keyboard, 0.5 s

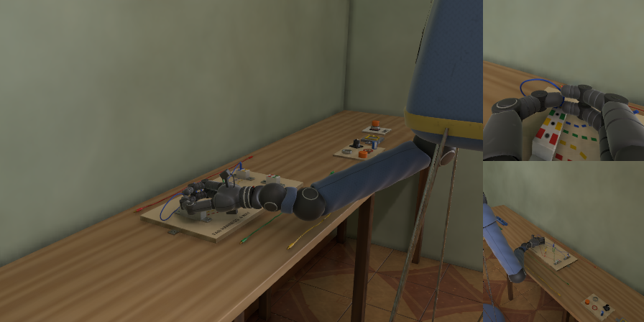R -164 538 1329, -94 13 32, 30 -12 95, 0, tips 0 -13 158, 15 5 159, -15 8 160. Base. Camera 604, 0 31 95, 100 0 0

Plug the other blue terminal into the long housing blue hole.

> f7 thumb 0 3 -2 index 0 -2 -1 middle 0 -3 -2
